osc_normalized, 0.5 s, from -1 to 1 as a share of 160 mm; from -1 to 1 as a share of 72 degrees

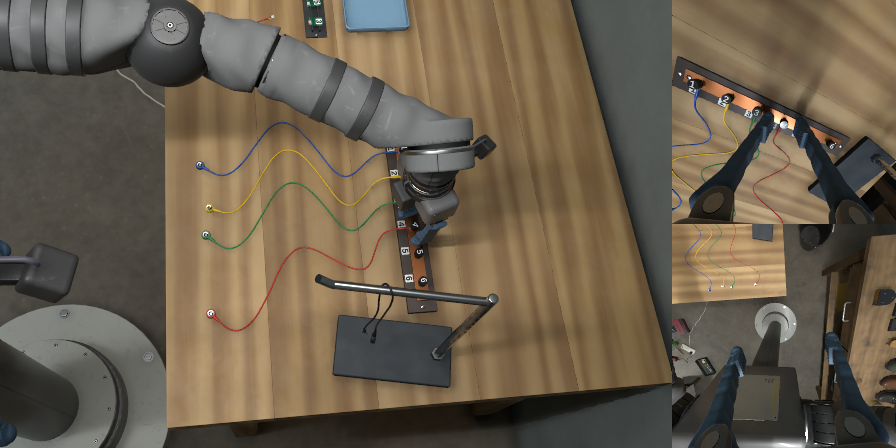R 327 -94 496, 0 0 -100, 21 -98 0, 124. L 736 205 38, 7 0 -100, 40 -91 3, 32. Camera 549 -206 1022, 6 38 -92, 100 2 7

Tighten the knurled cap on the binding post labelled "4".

[0.000, 0.000, 0.000, 0.000, 0.000, 0.000, -1.00, -0.014, 0.001, 0.210, 0.000, 0.000, 0.000, 0.48]
